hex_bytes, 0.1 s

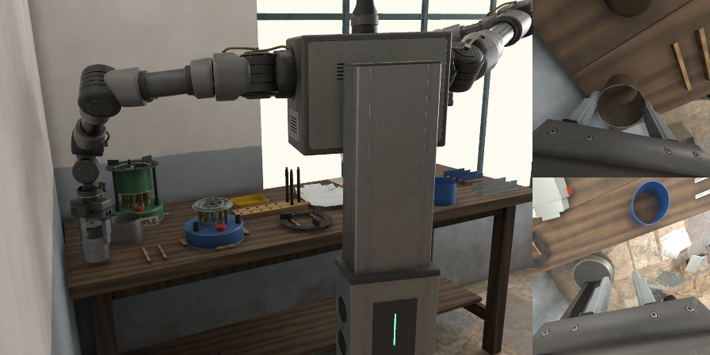R 574 258 1617, 1 100 0, 96 -1 29, 38. L -521 499 1293, -1 100 0, 95 1 -32, 73. Base. Camera 582, -1 25 97, 100 3 0

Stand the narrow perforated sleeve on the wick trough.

800800800800800800A7989A8947627F780C81A6C5800800800
